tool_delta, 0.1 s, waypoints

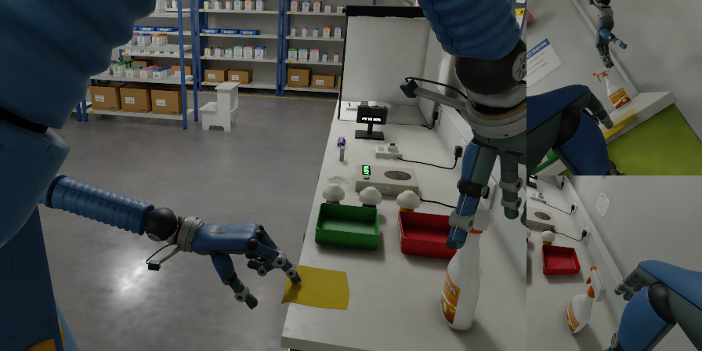R 392 347 674, 0 100 0, 84 0 55, 154, tips 26 -17 196, 37 167 199, 7 168 200, -22 168 194. L 31 647 896, 63 76 -14, -75 65 16, 73, tips 27 -7 199, 27 -142 199, 10 -70 120, -18 -65 107. Camera 626, 1 37 93, 100 -2 0

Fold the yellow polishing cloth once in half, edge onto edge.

R500500500500500500500 L500497499505500500499t500500500i500501501m500500500r500500500
